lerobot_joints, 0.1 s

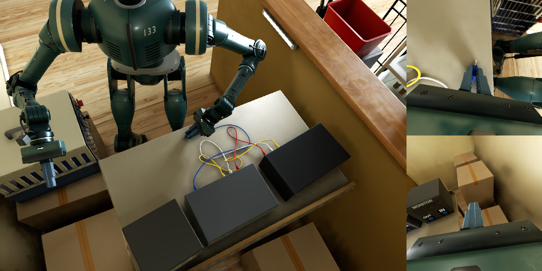R joints 25 43 -20 121 29 -60 26, 557 -229 982, 88 23 -42, 25 -97 0, 0. L joints -29 51 -4 129 72 -59 -53, 269 194 756, 17 -62 -76, -96 -26 0, 11. Torso joints 354. Base. Camera 853 164 1834, -47 7 -88, 4 100 6
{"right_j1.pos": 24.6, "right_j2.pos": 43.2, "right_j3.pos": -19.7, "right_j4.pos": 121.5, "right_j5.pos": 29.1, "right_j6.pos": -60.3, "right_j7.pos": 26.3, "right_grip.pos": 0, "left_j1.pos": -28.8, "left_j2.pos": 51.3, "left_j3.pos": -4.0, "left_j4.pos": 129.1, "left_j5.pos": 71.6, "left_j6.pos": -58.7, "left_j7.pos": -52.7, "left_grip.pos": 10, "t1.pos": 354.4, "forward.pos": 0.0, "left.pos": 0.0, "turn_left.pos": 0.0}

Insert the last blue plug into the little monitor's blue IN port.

{"right_j1.pos": 24.6, "right_j2.pos": 43.2, "right_j3.pos": -19.7, "right_j4.pos": 121.5, "right_j5.pos": 29.1, "right_j6.pos": -60.3, "right_j7.pos": 26.3, "right_grip.pos": 0, "left_j1.pos": -28.2, "left_j2.pos": 51.3, "left_j3.pos": -4.1, "left_j4.pos": 129.2, "left_j5.pos": 71.3, "left_j6.pos": -59.3, "left_j7.pos": -51.3, "left_grip.pos": 0, "t1.pos": 354.5, "forward.pos": 0.0, "left.pos": 0.0, "turn_left.pos": 0.0}
